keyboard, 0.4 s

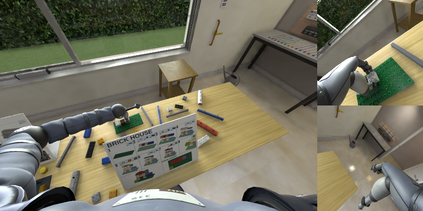R 698 211 351, 0 100 0, 72 0 69, 96, tips 15 -12 123, 21 106 124, 4 106 125, -13 107 122, -28 104 102. L -221 665 410, 5 99 -10, 39 -11 -91, 25, tips 15 -26 124, 23 -67 126, 6 -66 125, -10 -43 56, -22 -41 51. Base. Head 0 52. Camera 697, 0 78 62, 100 0 0

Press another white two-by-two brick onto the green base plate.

L> d2 f9 s2 i5 j3 x15
